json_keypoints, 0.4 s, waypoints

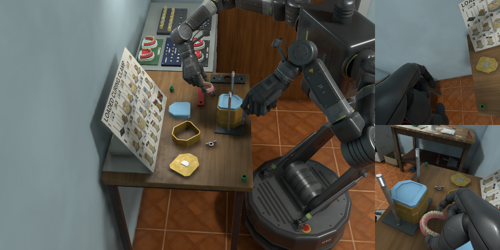R 418 -218 131, -42 22 -88, 47 88 0, 33, tips 15 14 124, 15 80 126, 6 45 63, -10 43 56, -22 42 51. L 431 214 354, 0 0 -100, -100 0 0, 19, tips 17 -23 107, 17 -71 108, 6 -43 74, -10 -40 66, -22 -39 59. Base. Camera 947 1007 1219, -24 -67 -70, -93 37 -3
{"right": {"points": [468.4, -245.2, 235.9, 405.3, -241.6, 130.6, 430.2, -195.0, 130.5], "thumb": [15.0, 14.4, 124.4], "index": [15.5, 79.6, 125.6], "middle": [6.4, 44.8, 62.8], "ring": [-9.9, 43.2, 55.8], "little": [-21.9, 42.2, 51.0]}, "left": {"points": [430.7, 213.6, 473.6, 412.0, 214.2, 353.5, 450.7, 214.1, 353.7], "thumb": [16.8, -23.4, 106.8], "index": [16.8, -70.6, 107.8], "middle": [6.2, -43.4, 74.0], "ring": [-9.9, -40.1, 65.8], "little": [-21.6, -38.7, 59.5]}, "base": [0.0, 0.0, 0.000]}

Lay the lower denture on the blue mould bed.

{"right": {"points": [425.4, -162.2, 252.6, 364.8, -149.0, 148.1, 383.5, -116.7, 148.1], "thumb": [16.1, 26.3, 122.6], "index": [16.2, 68.0, 123.7], "middle": [6.4, 44.9, 62.7], "ring": [-10.0, 43.5, 55.6], "little": [-21.6, 42.2, 51.1]}, "left": {"points": [430.4, 214.1, 474.2, 411.9, 214.5, 354.0, 450.4, 214.4, 354.3], "thumb": [16.8, -22.7, 107.6], "index": [16.7, -70.2, 107.9], "middle": [6.2, -43.5, 74.1], "ring": [-9.9, -40.1, 65.7], "little": [-21.4, -38.7, 59.5]}}
